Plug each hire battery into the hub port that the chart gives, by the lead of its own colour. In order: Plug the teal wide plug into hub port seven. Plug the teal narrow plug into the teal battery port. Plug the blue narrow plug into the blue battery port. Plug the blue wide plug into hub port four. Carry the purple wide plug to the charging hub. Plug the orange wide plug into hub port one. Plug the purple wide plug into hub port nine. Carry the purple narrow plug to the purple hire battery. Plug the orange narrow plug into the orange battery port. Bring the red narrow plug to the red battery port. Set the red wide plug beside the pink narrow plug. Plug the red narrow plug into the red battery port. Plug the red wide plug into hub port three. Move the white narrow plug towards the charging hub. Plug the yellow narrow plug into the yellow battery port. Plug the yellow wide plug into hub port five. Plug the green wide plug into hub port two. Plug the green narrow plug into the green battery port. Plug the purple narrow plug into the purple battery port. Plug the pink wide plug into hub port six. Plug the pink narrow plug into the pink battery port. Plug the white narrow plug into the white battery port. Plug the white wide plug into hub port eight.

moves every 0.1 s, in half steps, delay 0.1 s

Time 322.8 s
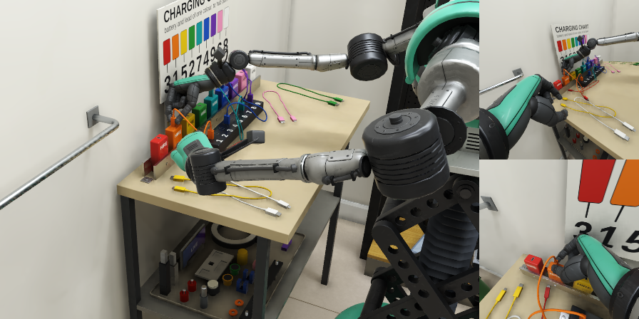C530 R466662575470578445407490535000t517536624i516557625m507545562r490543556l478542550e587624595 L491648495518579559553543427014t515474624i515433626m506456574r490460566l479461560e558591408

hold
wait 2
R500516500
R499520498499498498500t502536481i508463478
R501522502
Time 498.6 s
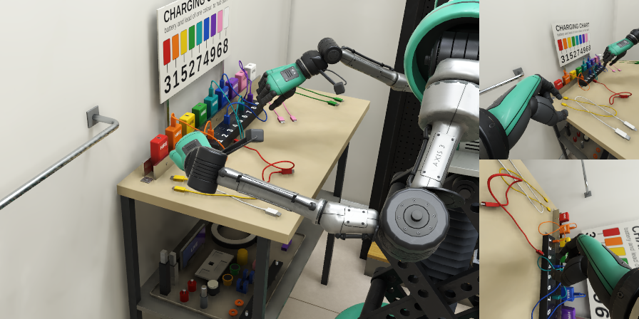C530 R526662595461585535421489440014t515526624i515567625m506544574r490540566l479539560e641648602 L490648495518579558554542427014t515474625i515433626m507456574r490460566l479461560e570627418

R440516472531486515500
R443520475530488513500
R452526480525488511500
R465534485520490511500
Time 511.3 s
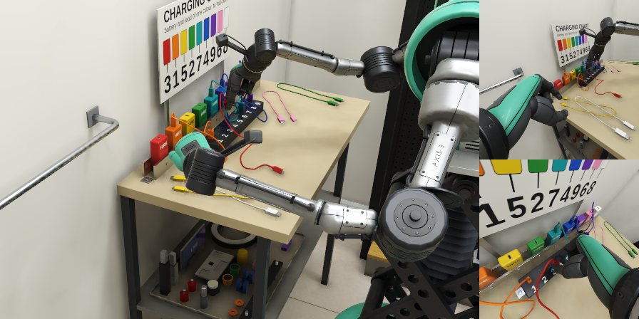C530 R500661599467594488493510599000t511538625i516559626m507545564r490542556l478542552e598634598 L490648494519579559553542427014t515474625i515433626m507456574r490460566l479461560e570627419

R497498499502536519500
R496496500502534519500
R497498497501534517500
R495496498502534519500
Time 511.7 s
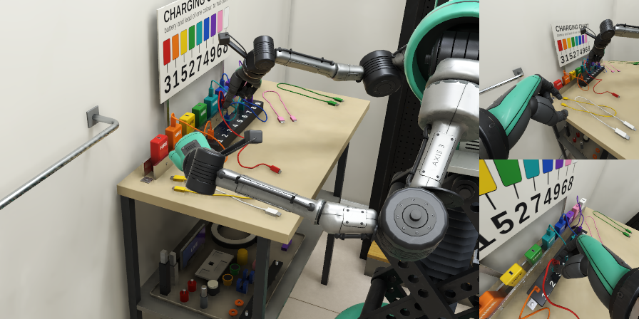C530 R499660599453588500518509598000t510538625i516558626m507545564r490542556l478542552e597635594 L490648495519579559553542427014t515474625i515433626m507456574r490460566l479461560e570627419

R495500498504534518500
R497504497503532516500
R497516497502528514500
R497530499503524512500
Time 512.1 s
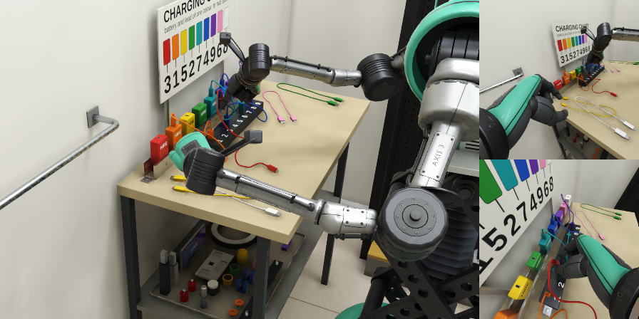C530 R497660599443581514540512591000t510538625i516558625m507545564r490542556l478542552e595635588 L490648495519579559553542427014t515474625i515433626m507456574r490460566l479461560e570627419

R500544500503518507500
R501548497502512505500e498500495
R502540499502508505500e496496506
R501526502502506504500t506513496e496496506
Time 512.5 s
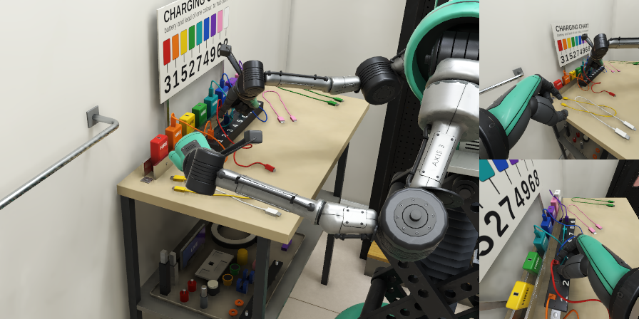C530 R497668599441577524551513585000t510538625i516558625m507545564r490542556l478542552e594636584 L490648495519579559553542427014t515474625i515433626m507456574r490460566l479461560e570627419

R501512502t506512496r500501500
hold
hold
hold
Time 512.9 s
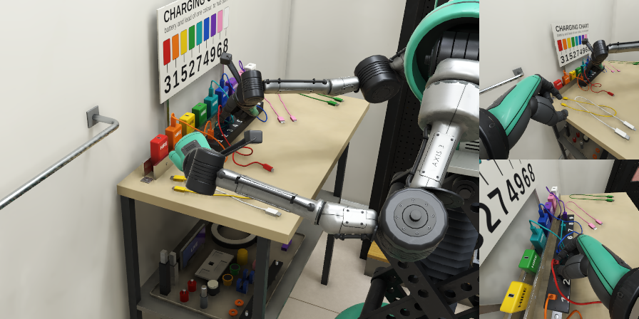C530 R497672600440576526553513584000t510538625i516559626m507545564r490543557l478542552e593635585 L490648495519579559553542427014t515474625i515433626m507456574r490460566l479461560e570627419

hold
hold
hold
R495498502502502490500t506511497e480480500
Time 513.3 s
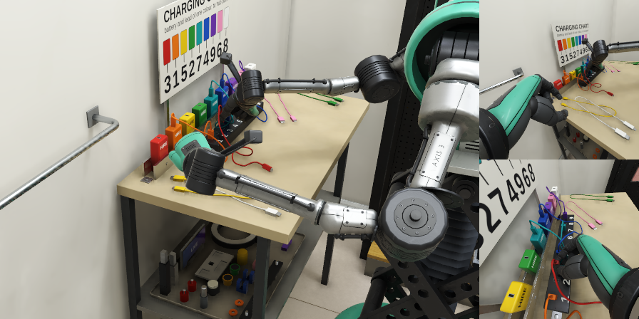C530 R497672600440576526553513584000t510538625i516559626m507545564r490543557l478542552e593635585 L490648495519579559553542427014t515474625i515433626m507456574r490460566l479461560e570627419

R488496507502504479500i501492497e460460498
R483494510502506471500t506512497e442440488
R483496510503506468500t506511497i501492498m500500501e439430475
R487500510502504475500r500500501e453442473
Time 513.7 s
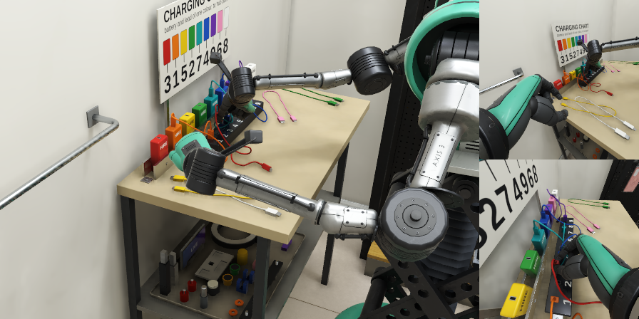C530 R495672601451582529556505582000t510538625i516559625m507545564r490543557l478542552e586628584 L490648495519579559553542427014t515474625i515433626m507456574r490460566l479461560e570627419

R494506507500502485500i501492498e474464481
R504510500e491488495
R509508496r500499500l500499501e502502505
R516506491500500500500e510512513
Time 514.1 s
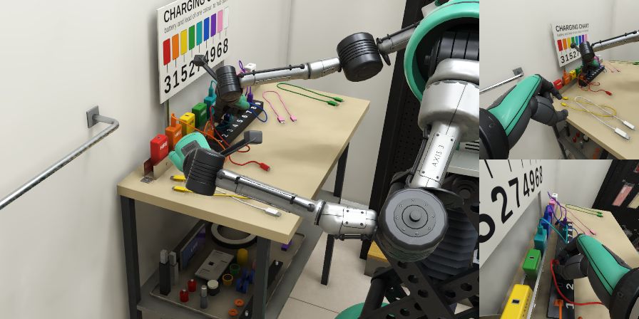C530 R494673602462587530558497581000t510538625i516559626m507545564r490543557l478542552e579619580 L490648494519579559553542427014t515474625i515433626m507456574r490460566l479461560e570627419

R520504487m500499501e514518518
R523502483t505510497l501500500e515518520
R524500485e516516521
R527500486t505512497i502490497e515514524
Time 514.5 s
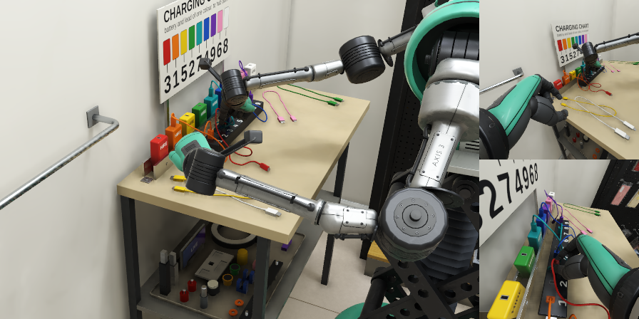C530 R498674600462587531558497581000t511538625i516559626m507544565r490542558l478541553e582622584 L490648495519579559553542427014t515474625i515433626m507456574r490460566l479461560e570627419

R528502490t504510497i501492497m500501499e517516523
R529500492t504511497i501491497
R530502493t505510497
R530504498
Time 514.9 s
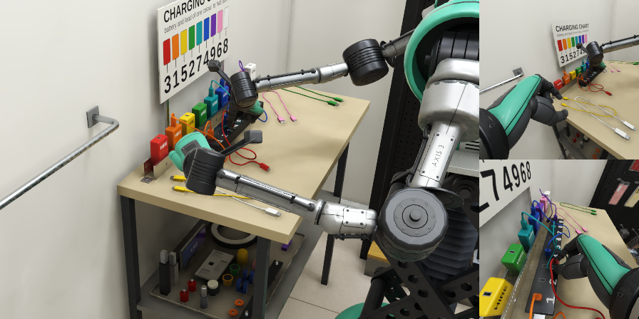C530 R504674597462587530558497581000t511539625i516560626m507545565r490542558l479541552e586626588 L490648495519579559553542427014t515474625i515433626m507456574r490460566l479461560e570627419

R530506504
R529508507m500499501
R528508509
R529506511
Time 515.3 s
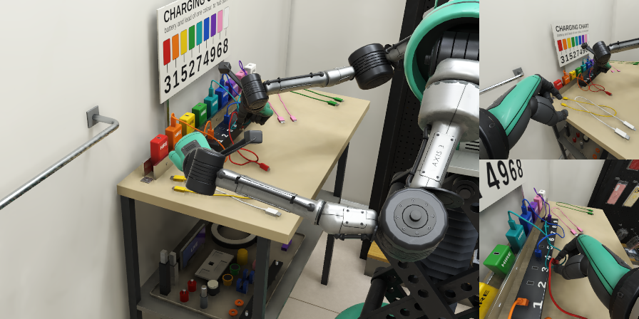C530 R510675597462587530558497581000t511539625i516560626m507545565r490542558l479541552e591630592 L490648495519579559553542427014t515474625i515433626m507456574r490460566l479461560e570627419

R526504510
R524504509
R518500505
R502492495e503506492
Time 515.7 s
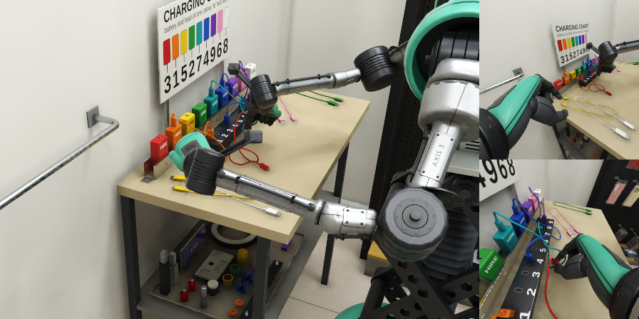C530 R516676599462587530558497581000t511539625i516560626m507544565r490542558l479541552e595633596 L490648495519579559553542427014t515474625i515433626m507456574r490460566l479461560e570627419

R486482482e498518455
R477478477e491516445
R477478477e486504454
R474472481e479494463
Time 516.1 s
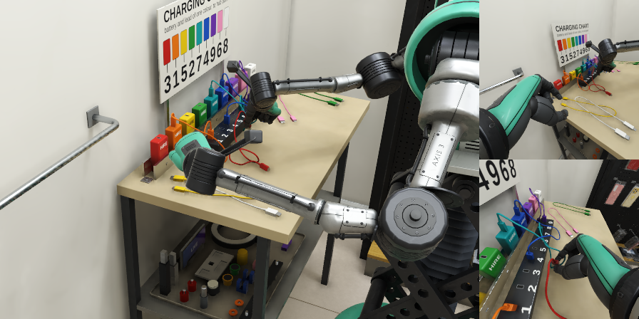C530 R514673597463588530558497581000t511539625i516560626m507544565r490542558l479541552e595635590 L490648495519579559553542427014t515474625i515433626m507456574r490460566l479461560e570627419

R472466486e477488468
R471464493i501492498
R468466497
R466480508e471468500
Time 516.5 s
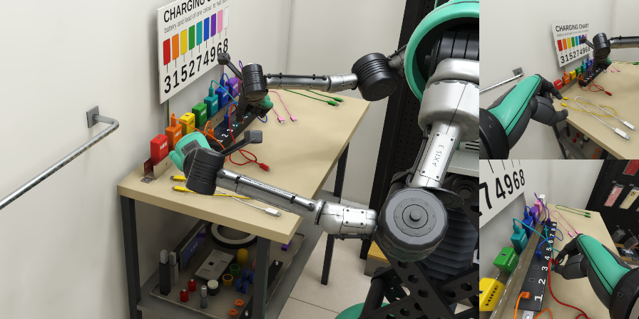C530 R508667594463588530558497581000t512539625i516559626m507544565r490542558l479541552e591633584 L490648495519579559553542427014t515474625i515433626m507456574r490460566l479461560e570627419

R464494522t504509498e471464508
R466504528e474466511
R470510526t504511497i501490497e477470508
R479516518t504513496i501489496m500501499r500501499l500501499e485476505
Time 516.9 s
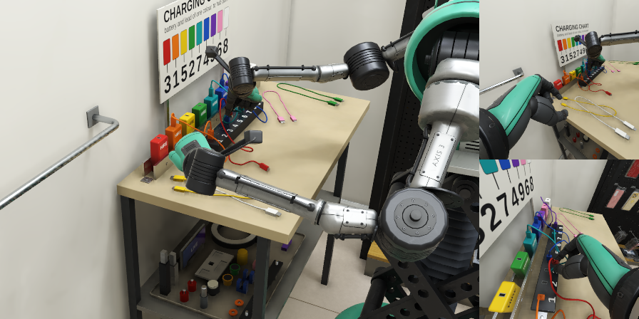C530 R501665597463588531558496581000t512539625i516559626m507544565r490542558l479541552e584626584 L490648495519579559553542427014t515474625i515433626m507456574r490460566l479461560e570627419

R491522509t504514496i502487496m500501498e491484504
R497524503t504512496i502489496e496492502
R499522503t503509498i501492498e498498501
Rm500500501e498498501
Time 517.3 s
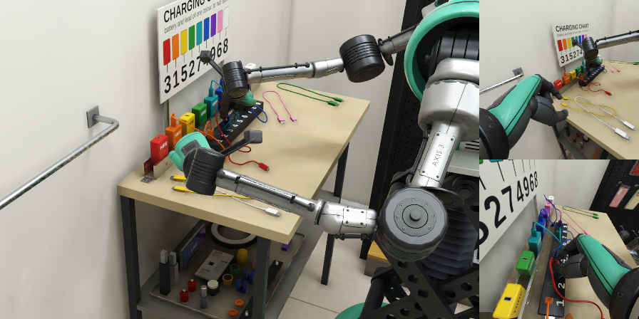C530 R498670600463587531558496581000t512540625i516559626m507545564r490543557l478542551e582622585 L490648494519579559553542427014t515474625i515433626m507456574r490460566l479461560e570627419

Rr500500501l500499501
R501498502
hold
R502500499
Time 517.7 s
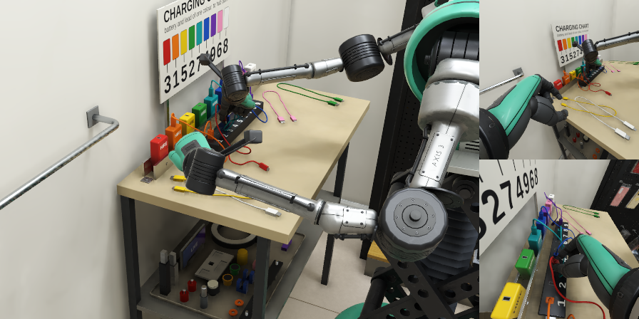C530 R498671600462587530558497581000t512540625i515560626m507545564r490543557l478541552e582622585 L490648495519579559553542427014t515474625i515433626m507456574r490460566l479461560e570627419

hold
hold
hold
R500502500502496510500
R502504499504492520500e525522533
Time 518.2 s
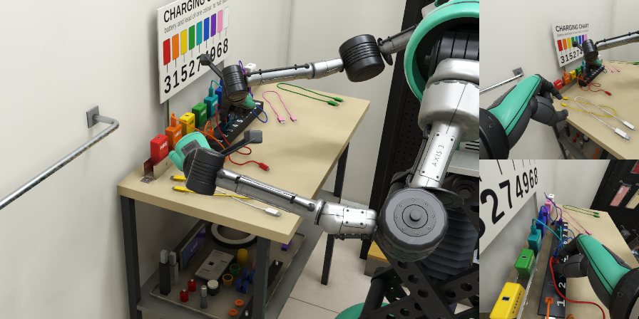C530 R498671600462587530558497581000t512540625i515560626m507545565r490543558l478541552e582622585 L490648495519579559553542427014t515474625i515433626m507456574r490460566l479461560e570627419

R504506498505490526500
R504506498505490526500
R505508498504492524500
R504506498503492523500
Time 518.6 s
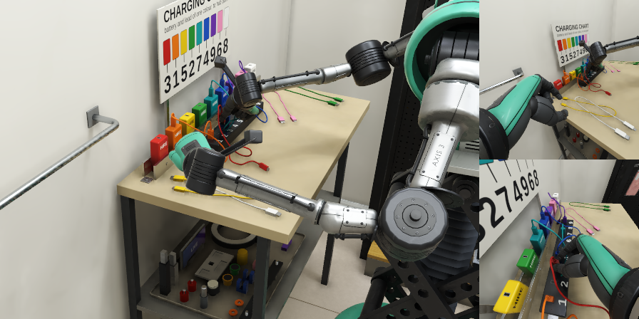C530 R497672600445577530552504585000t512540625i515560626m507545565r490543558l478541552e588627592 L490648495519579559553542427014t515474625i515433626m507456574r490460566l479461560e570627419

R501504497502494514500
hold
R500498500501500502500
hold
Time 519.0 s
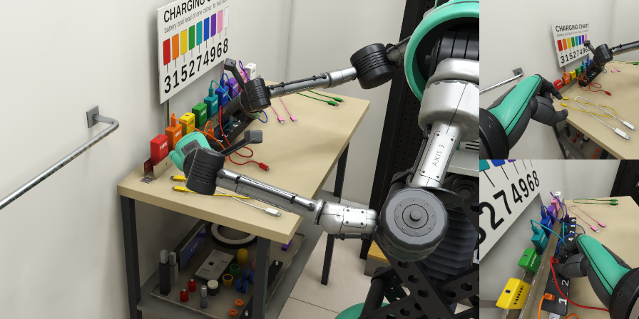C530 R498672599437572530549507587000t512540625i515560626m507545565r490543558l478541552e592630594 L490648495519579559553542427014t515474625i515433626m507456574r490460566l479461560e570627419

hold
R501486502498496496500
R501472502499490494500m500499501r500499501
R504464500497484488500l501500501
R510468498496478482500t503508498m500499502
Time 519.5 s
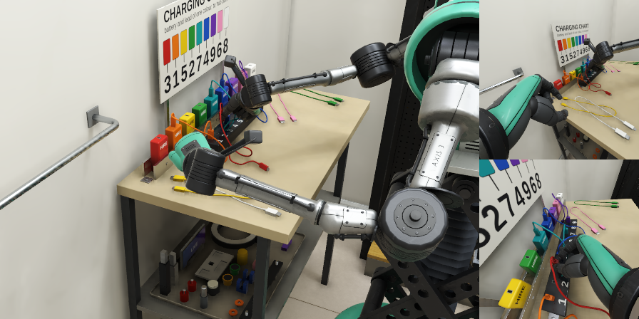C530 R498670599438573527546506589000t512540625i515560626m507545565r490543558l478541552e592630596 L490648495519579559553542427014t515474625i515433626m507456574r490460566l479461560e570627419

R514480496496472480500i501492498
R517494495497470477500r499500501l500500501e516492537
R519502494496470476500
R519504494496470476500t503507498
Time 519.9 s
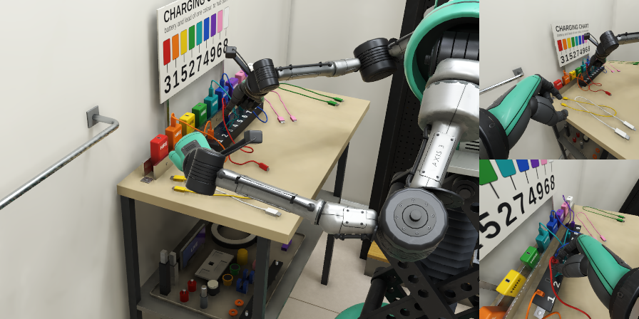C530 R501666598445582514529504596000t512540625i515560627m507544567r490542559l479541553e595628603 L490648495519579559553542427014t515474625i515433626m507456574r490460566l479461560e570627419

R519504494497468477500
R519504494498468477500
R518504492498470477500
R518504492498470477500
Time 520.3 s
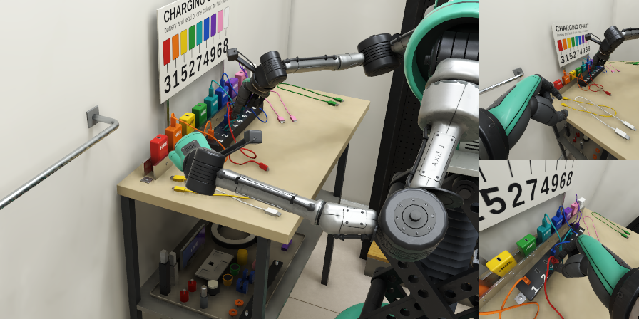C530 R505667596458591501507502600000t513540625i515560627m507544567r490542560l478541554e598627609 L490648495519579559553542427014t515474625i515433626m507456574r490460566l479461560e570627419

R517504490500468476500
R518506492505470476500e501484517
R517506490507470477500t502507498m499500501
R517506490507470477500
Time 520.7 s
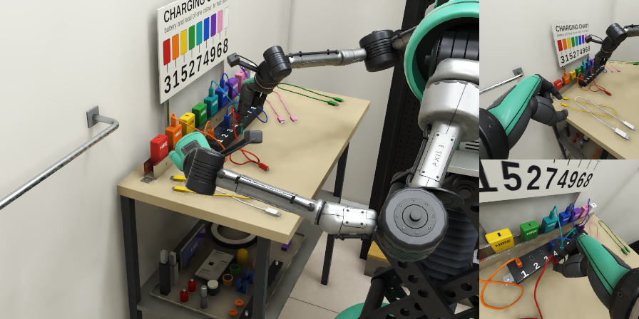C530 R510668594475597494485502599000t513540625i515560627m507544567r490542560l478541554e600625612 L490648495519579559553542427014t515474625i515433626m507456574r490460566l479461560e570627419

R517504490508470479500
R519506489510468478500
R519506487510468478500
R519506487509470476500
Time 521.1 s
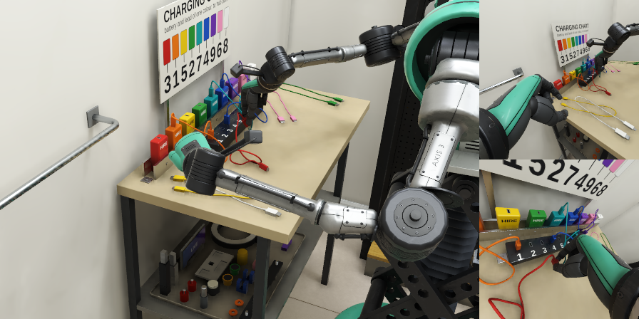C530 R513670592490599496466500594000t513540625i515560627m506544567r490542560l478541554e600623614 L490648495519579559553542427014t515474625i515433626m507456574r490460566l479461560e570627419

R519504487510470478500
R519506487511470480500
R519506489514470483500
R521506488517470484500
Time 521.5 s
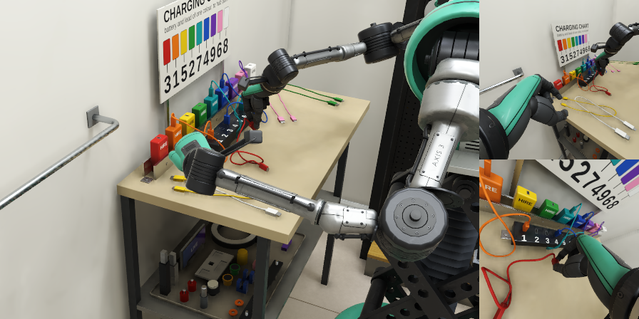C530 R519671589508600505444501583000t513540625i515560627m506544567r490542560l478541554e599621615 L490648495519579559553542427014t515474625i515433626m507456574r490460566l479461560e570627419

R520506487519470483500t500507498e493488505
R522508486520470485500e493488503
R521508484518470486500
R522508486518470486500
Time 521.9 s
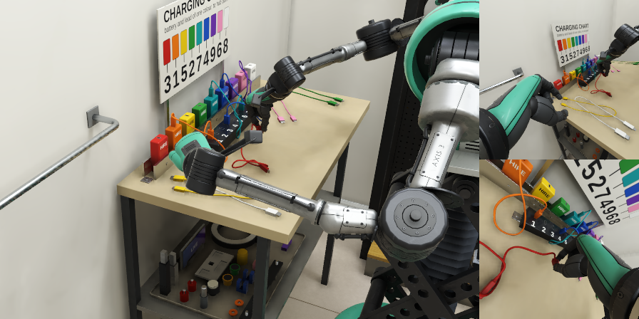C530 R523673587517596521427498568000t513540625i515560627m506544567r490542560l478541554e598619616 L490648495519579559553542427014t515474625i515433626m507456574r490460566l479461560e570627419

R520508487520470485500
R519510489519470487500
R517518488515476489500
R514526492511482491500
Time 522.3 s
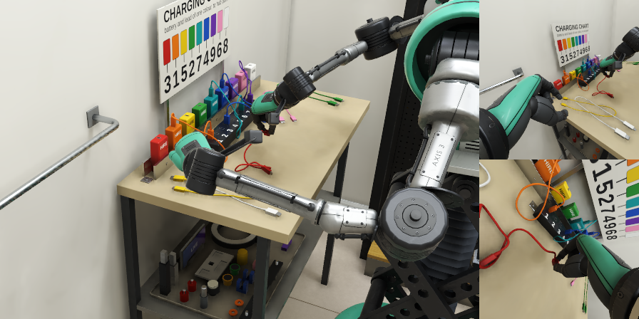C530 R528674585520590538413499550000t512540625i515560627m506544567r490542560l478541554e597618616 L490648495519579559553542427014t515474625i515433626m507456574r490460566l479461560e570627419

R507528495508488494500
R504528498
R500532500502498499500
R500534500
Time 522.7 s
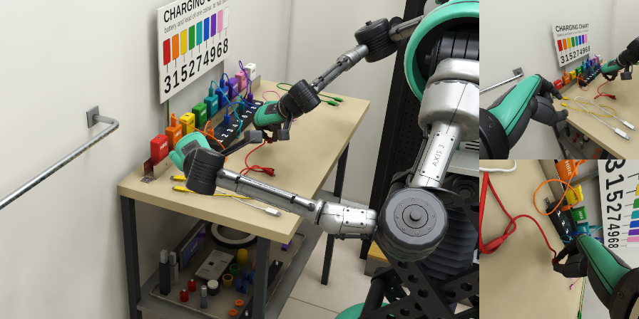C530 R530680584521586546409500541000t512540625i515560627m506544567r490542560l478541554e597620615 L490648495519579559553542427014t515474625i515433626m507456574r490460566l479461560e570627419

R500526500
R500516500e497500499
hold
R500502500
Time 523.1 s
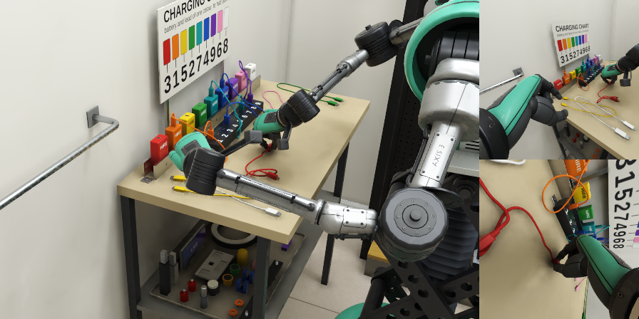C530 R530685584521586546409500541000t512540625i515560627m506544567r490542560l478541554e597621614 L490648494519579559553542427014t515474625i515433626m507456574r490460566l479461560e570627419

Ri502491497
Rt502509497i502490497
Rt502510497i502490497m500500499r500500499l501500499
Rt502511496i501489496m500501498r500500498
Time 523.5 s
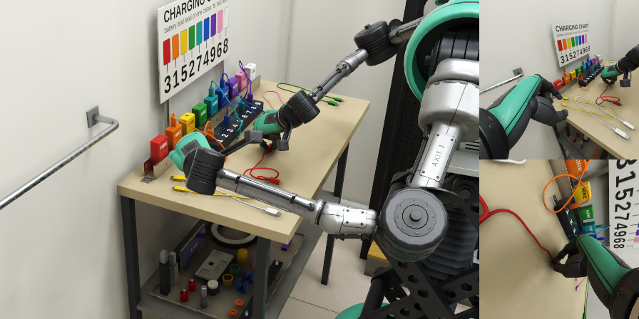C530 R529686584521586546409500541000t512540625i516559626m506544568r490542560l478541554e597621614 L490648495519579559553542427014t515474625i515433626m507456574r490460566l479461560e570627419

Rt502512496i501488496m500500497r500501498l500501498
Rt502513496i502487496m500500497r500501498
Rt502509497i502490497m500500498
Ri502491497
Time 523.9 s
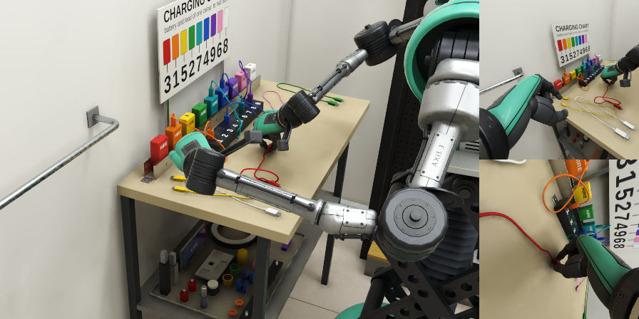C530 R529686584521586546409500541000t512541625i516559626m506544565r490543557l478542552e597621614 L490648495519579559553542427014t515474625i515433626m507456574r490460566l479461560e570627419

Rt501503499i501496499m500500501
Rt500499500i499500500r500500501
Rt500499500i499501500
R500498500t500498500i499502500
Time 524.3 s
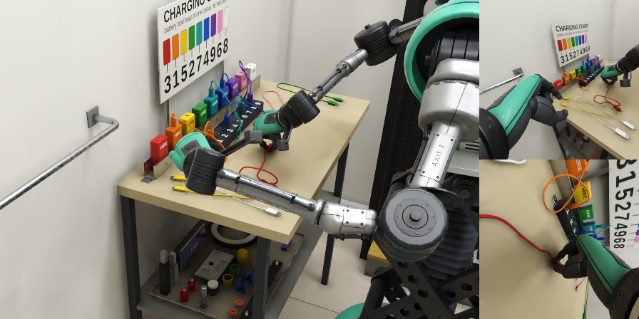C530 R529686584521586546409500541000t512540625i516560626m506544565r490543557l478542552e597621614 L490648495519579559553542427014t515474625i515433626m507456574r490460566l479461560e570627419

R500488500t500498500i500502500
R501478502t500494500i499505499m500500501r500499501l500499501
R501464502t502489500i500508499m500499505r500498503l501498503
R500452500r500499504l500500503
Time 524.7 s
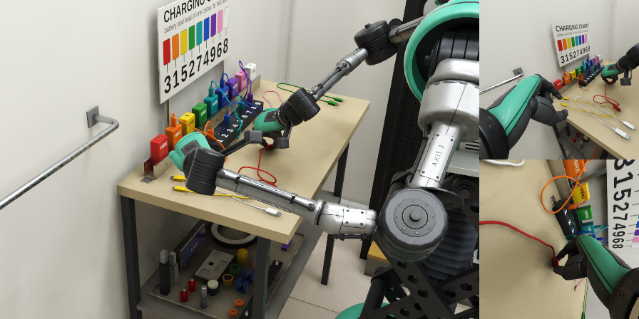C530 R530684584521586546409500541002t512536625i515563626m506544565r490542558l478541552e597621614 L490648495519579559553542427014t515474625i515433626m507456574r490460566l479461560e570627419

R499454498t502493500i500502500m500501504r500500504l501499504
R500468500m500501503r500501503l501499504
R501484502t501499500m500500502r500500502
Rm500500502r500500502l500500502
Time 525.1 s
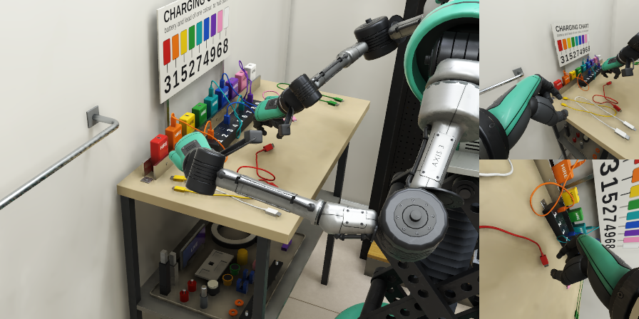C530 R530675584520586546409500541015t514527625i515568626m506544571r490541563l479540557e597618616 L490648495519579559553542427014t515474625i515433626m507456574r490460566l479461560e570627419

R500498500m500500502l500500502
Rm500500502r500499501
Rr500499501
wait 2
R498502501504504498500
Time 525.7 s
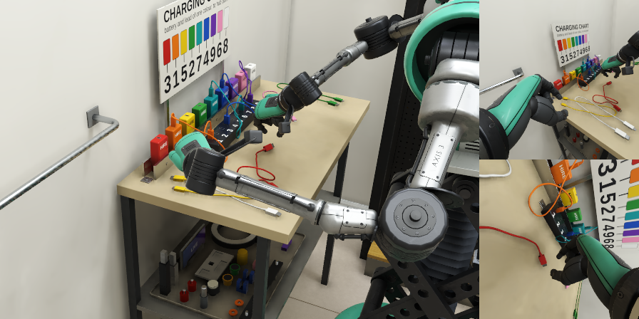C530 R530674584521586546409500541015t514526625i515568626m506544574r490541565l479539560e597618616 L490648495519579559553542427014t515474625i515433626m507456574r490460566l479461560e570627419

R494502501508510494500
R489504500515518489500
R487504499520524487500
R487504499522528486500
